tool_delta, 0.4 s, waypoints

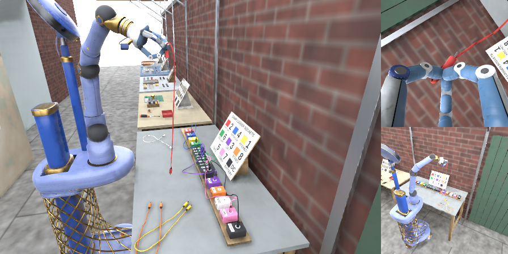R -88 54 860, 86 47 -20, -4 47 88, 0, tips 0 -10 133, 6 2 131, -5 7 135. Base. Camera 1618, -1 38 92, 100 2 0

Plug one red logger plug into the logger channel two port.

R500500500500500500499t500510493i489496493m515488486 B500500500
